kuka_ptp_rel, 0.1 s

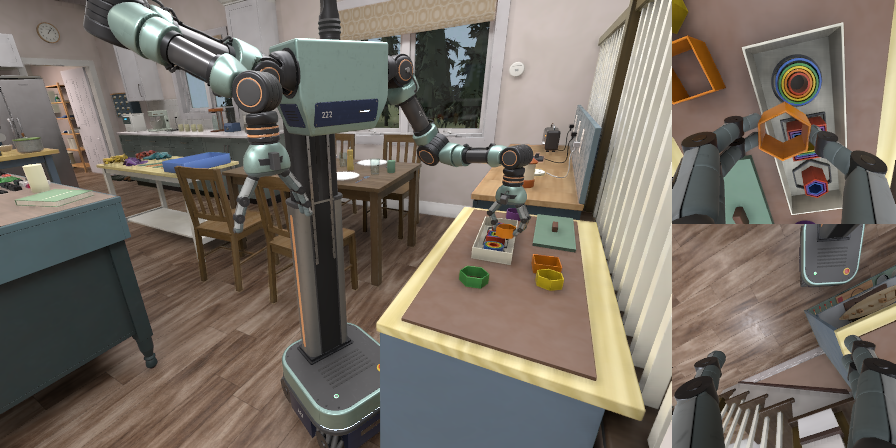R joints -19 111 130 -87 62 133, 363 -368 309, 0 0 -100, 0 100 0, 126, tips 0 -75 146, 12 74 147, -12 74 147. L joints 2 32 95 32 -96 14, 429 407 93, 0 0 -100, -98 -19 0, 47, tips 0 32 145, 12 -32 146, -12 -32 146. Torso joints 842. Base. Camera 968 -616 534, -78 51 -36, 56 82 -5

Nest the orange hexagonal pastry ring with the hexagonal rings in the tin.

R: PTP_REL {A1 -0.04, A2 0.08, A3 -0.01, A4 0.04, A5 -0.07, A6 0.00}
L: PTP_REL {A1 -2.00, A2 3.19, A3 0.36, A4 3.00, A5 2.00, A6 -3.48}
L: GRIP(32.7)
